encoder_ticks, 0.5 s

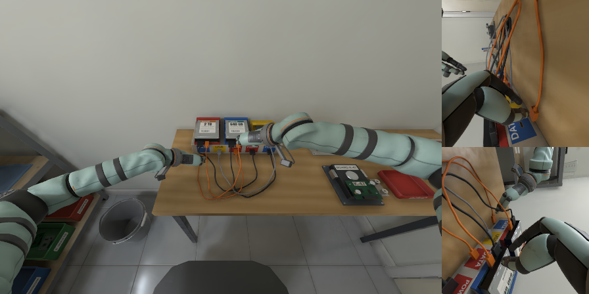R joints 72 63 -63 120 71 -49 -3, 515 -85 968, 60 0 -80, 6 100 4, 6, tips 13 26 105, 13 52 105, 6 37 62. L joints 51 54 -57 106 75 -31 -51, 532 89 855, 69 -17 -71, 19 98 -5, 3, tips 13 -28 105, 13 -50 105, 5 -37 62. Torso joints 227. Base. Head 0 40. Camera 154 0 1349, 67 0 -74, 0 -100 0
2868,2768,1331,3413,2854,1490,2015,6,13,26,105,13,52,105,6,37,62,2626,2668,1403,3254,2900,1692,1462,3,13,-28,105,13,-50,105,5,-37,62,227,0,0,2048,2047,2498

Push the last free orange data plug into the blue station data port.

2868,2768,1331,3413,2854,1490,2015,5,13,26,105,13,52,106,6,37,62,2613,2681,1398,3266,2898,1723,1402,6,12,-26,105,13,-52,105,5,-37,63,227,0,0,2048,2048,2498
